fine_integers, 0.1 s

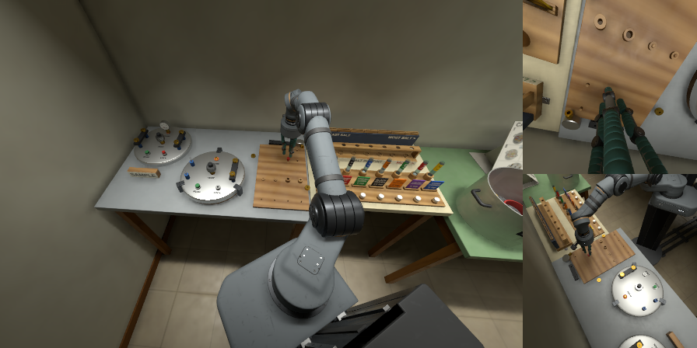R 600 -341 85, 1 -3 -100, -49 87 -3, 27. Base. Head -28 51. Camera 7 132 832, 55 -29 -78, -47 -88 0
59960,-34137,8523,-8003,30308,-490,2748,0,0,0,-4895,8926

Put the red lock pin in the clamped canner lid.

60030,-34638,7404,-7623,30367,-610,2753,-2,-2,-1,-4892,8925
